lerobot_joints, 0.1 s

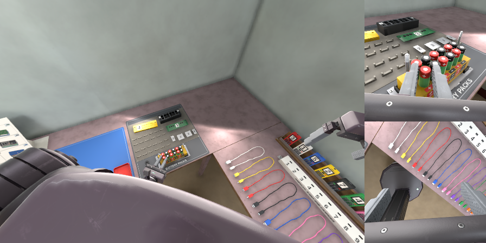R joints -19 130 25 116 -72 33 137, 418 -325 1256, 0 0 -100, 0 -100 0, 110. L joints -16 39 -68 86 68 3 42, 332 217 876, 96 -2 -26, -2 -100 1, 21. Torso joints 908. Base. Head 20 54. Camera 122 24 1608, 54 20 -81, 34 -94 0
{"right_j1.pos": -19.3, "right_j2.pos": 129.6, "right_j3.pos": 25.3, "right_j4.pos": 115.9, "right_j5.pos": -72.4, "right_j6.pos": 33.2, "right_j7.pos": 136.8, "right_grip.pos": 100, "left_j1.pos": -16.2, "left_j2.pos": 38.9, "left_j3.pos": -67.6, "left_j4.pos": 86.3, "left_j5.pos": 67.7, "left_j6.pos": 2.9, "left_j7.pos": 42.4, "left_grip.pos": 19, "t1.pos": 907.5, "forward.pos": 0.0, "left.pos": 0.0, "turn_left.pos": 0.0, "pan.pos": 20.1, "tilt.pos": 54.4}

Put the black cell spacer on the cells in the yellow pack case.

{"right_j1.pos": -19.2, "right_j2.pos": 129.6, "right_j3.pos": 25.3, "right_j4.pos": 115.9, "right_j5.pos": -72.5, "right_j6.pos": 33.2, "right_j7.pos": 136.8, "right_grip.pos": 100, "left_j1.pos": -17.2, "left_j2.pos": 41.2, "left_j3.pos": -67.7, "left_j4.pos": 91.0, "left_j5.pos": 68.4, "left_j6.pos": 1.9, "left_j7.pos": 40.3, "left_grip.pos": 19, "t1.pos": 907.6, "forward.pos": 0.1, "left.pos": -0.1, "turn_left.pos": 0.0, "pan.pos": 20.1, "tilt.pos": 54.4}
